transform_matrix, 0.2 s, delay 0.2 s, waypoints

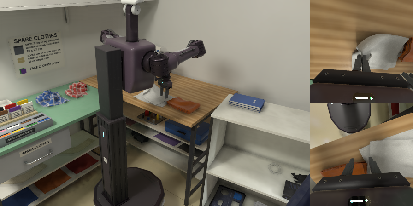R 372 71 895, -2 5 -100, 2 100 5, 44. L 433 351 927, 3 -14 -99, 20 -97 14, 3. Base. Camera -772 -1220 1661, 57 70 -43, 78 -63 2
right matrix: -1.000 0.017 -0.020 0.372 0.016 0.999 0.048 0.071 0.021 0.048 -0.999 0.895; gripper: 0.044
left matrix: 0.980 0.197 0.026 0.433 0.199 -0.970 -0.140 0.351 -0.003 0.142 -0.990 0.927; gripper: 0.003
base: 0.000 0.000 0.000

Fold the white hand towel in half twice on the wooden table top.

right matrix: -0.984 -0.180 -0.004 0.352 -0.180 0.983 0.026 0.113 -0.001 0.027 -1.000 0.871
left matrix: 0.980 0.197 0.028 0.434 0.199 -0.969 -0.146 0.352 -0.002 0.148 -0.989 0.926; gripper: 0.000
base: 0.000 0.000 -0.001
